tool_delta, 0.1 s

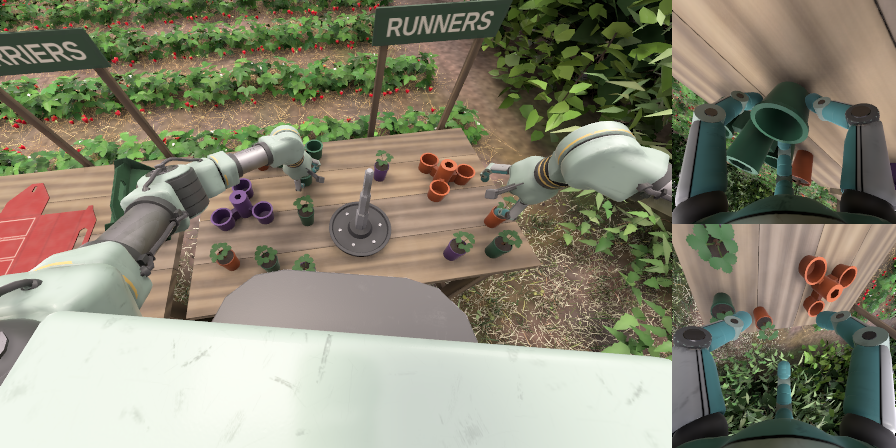R 398 477 362, 10 90 42, 20 -44 88, 81, tips 0 -49 146, 42 24 146, -42 24 146. L -113 665 574, 5 92 39, -11 39 -91, 55, tips 0 35 146, 31 -17 146, -31 -17 146. Base. Camera 714, 0 87 50, 100 0 0

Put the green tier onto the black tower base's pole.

R500500500500500500501t500500500i501501500m499501500 L505488456500504510485t500485495i480512492m520511492 B500500500
